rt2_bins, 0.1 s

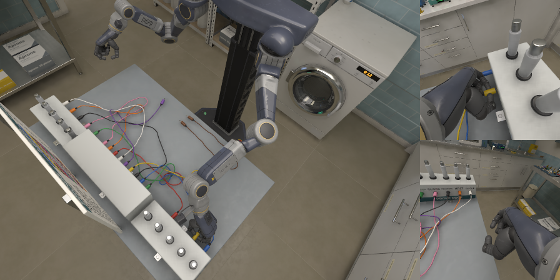R 441 -399 131, 24 35 -91, 82 -58 0, 10, tips 17 29 107, 17 65 108, 7 44 74, -10 41 66, -21 39 60. L 705 433 44, 41 -9 -91, 10 -99 14, 1, tips 17 -35 105, 19 -57 107, 7 -45 63, -10 -43 56, -22 -42 51. Base. Camera 804 471 982, -41 -26 -88, -68 73 10

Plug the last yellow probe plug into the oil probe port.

0 128 128 128 128 128 128 228 128 128 128 128 128 128 128 128 128 128 128 128 128 128 128 129 128 128 128 129 132 255 128 128 128 128 128 128 128 128 128 128 128 128 128 128 128 128 128 128
